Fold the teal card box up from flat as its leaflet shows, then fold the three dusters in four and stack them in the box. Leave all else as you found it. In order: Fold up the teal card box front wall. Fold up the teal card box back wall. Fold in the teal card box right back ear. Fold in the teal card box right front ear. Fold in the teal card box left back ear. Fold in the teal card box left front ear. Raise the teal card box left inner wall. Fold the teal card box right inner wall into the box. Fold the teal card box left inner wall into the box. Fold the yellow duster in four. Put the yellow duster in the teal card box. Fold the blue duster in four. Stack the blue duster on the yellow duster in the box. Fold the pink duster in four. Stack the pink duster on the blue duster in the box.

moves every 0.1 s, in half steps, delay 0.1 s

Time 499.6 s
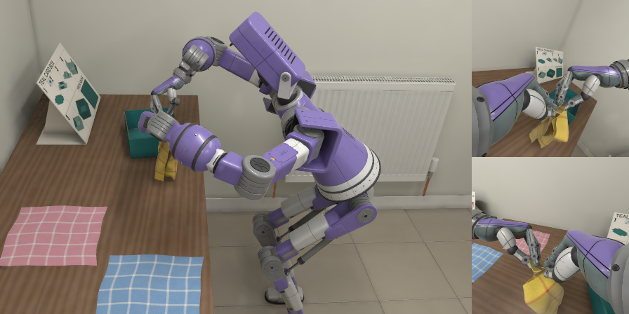C532 R457689610505587450401500490000t512533624i521547625m505551626r487548622e492667709 L457690601534558575591500459000t513459625i522452625m506451626r487453622e528684524

Rt504518495i499491496m499494497
Rt504514496i500491497 Lt507466483
Rt504512497i500492497m501495498
Rt503511497i499493497
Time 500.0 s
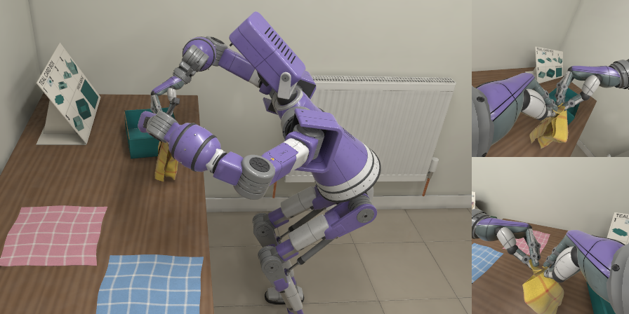C532 R457689610505587450401500490001t513533625i522548625m503551626r487547622e492667709 L457690601534558574591500459000t512458624i522453625m504452625r487453622e528684524

Rt503511497
Rt503511497i499495498
Rt503511497m500496498
L498502499
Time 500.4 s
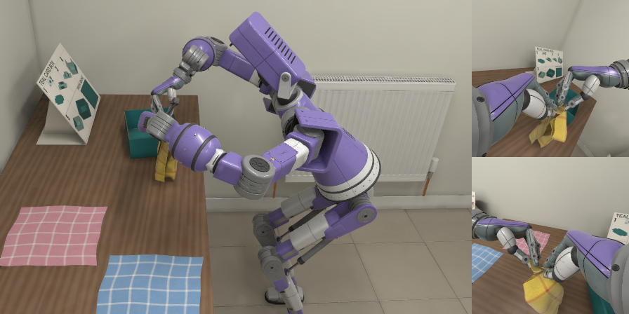C532 R456689610505587450401500490001t513532625i521547624m504551626r488547622e492667709 L457690601534557574591500459000t512458624i522453625m504451625r487453622e528684524

Rt503510498i499496499 L498506496
L498508493
L499510492
L499510492
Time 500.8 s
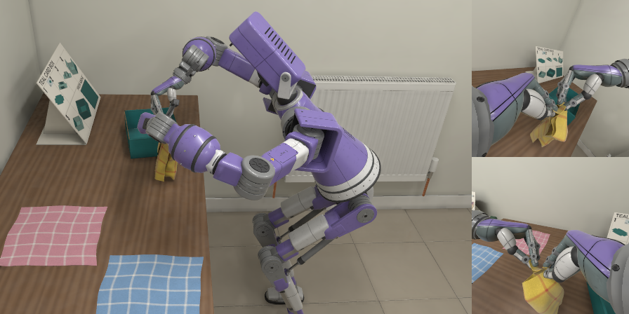C532 R456689610505587450401500490001t513533625i521548625m504551626r488547621e492667709 L457691600534557574591500459000t512458624i522453625m504451625r487453622e528685524

L498508493
L498508493
L498510493
L498510493
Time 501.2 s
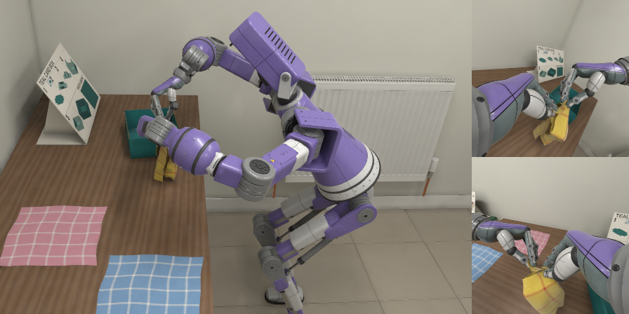C532 R456689610505587450401500490001t513534625i521548625m504550626r488547621e492667709 L457692598534557574591500459000t512458624i522453625m504451625r487453622e528686524

L498510493
L498508493
L498508493
L498508493
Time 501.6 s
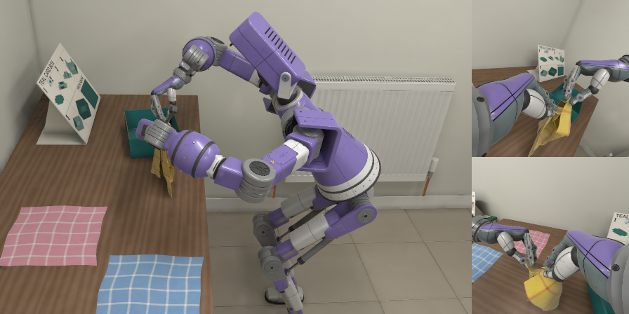C532 R457689610505587450401500490001t513534625i521548625m504550626r488547621e492667709 L456695597534557574591500459000t512458624i522453625m504451625r487453622e528687523

Ri499495498 L498510493
L499510492
L499510492
L498508493
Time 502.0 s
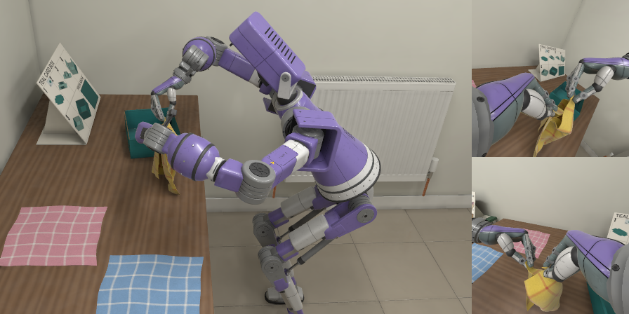C532 R456689611505587450401500490001t513534625i521549625m504550626r488547621e492667709 L456697595534557574591500459000t512458624i522453625m504451625r487453622e529688523

Le500494500
hold
L500500500
hold
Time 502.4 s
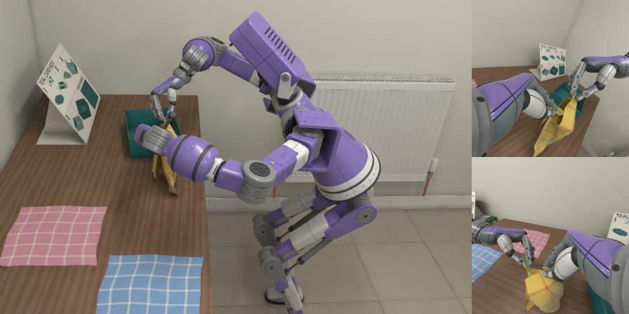C532 R456689611505587450401500490001t513534625i521549625m504550626r488547621e492667709 L455697595534557574591500459000t512458624i522453625m504451625r487453622e529687523

hold
hold
hold
hold
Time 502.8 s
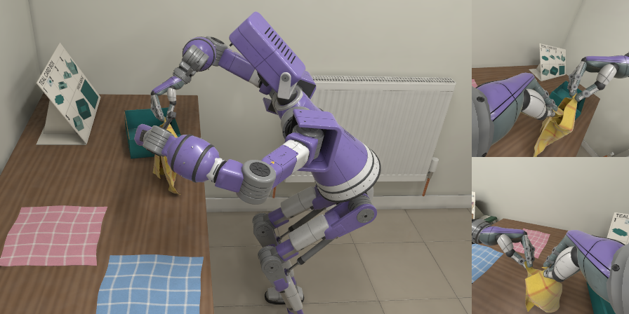C532 R456689611505587450401500490001t513534625i521549625m504550626r488547621e492667709 L455698595534557574591500459000t512458624i522453624m504451625r487453622e529687523

hold
hold
hold
hold
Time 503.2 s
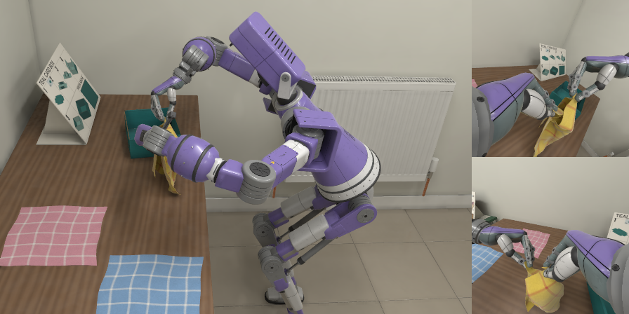C532 R457689610505587450401500490001t513534625i521549625m504550626r488547621e492667709 L455698595534557574591500459000t512458624i522453624m504451625r487453622e529687523

hold
hold
hold
hold
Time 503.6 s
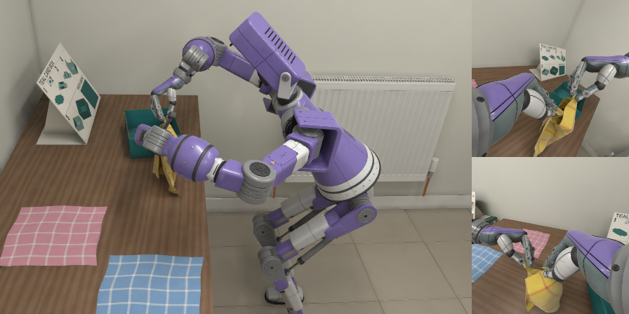C532 R456689610505587450401500490001t513534625i521549625m504550626r488547621e492667709 L455698595534557574591500459000t512458624i522453624m504451625r487453622e529687523

hold
hold
hold
hold
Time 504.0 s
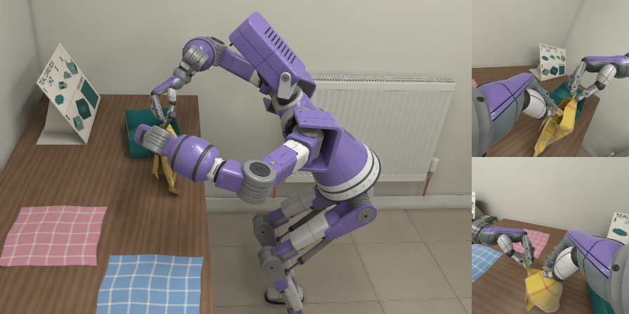C532 R456689610505587450401500490001t513534625i521549625m504550626r488547621e492667709 L455698595534557574591500459000t512458624i522453624m504451625r487453622e529687523

hold
hold
hold
Rt503511497i499493498m501496498
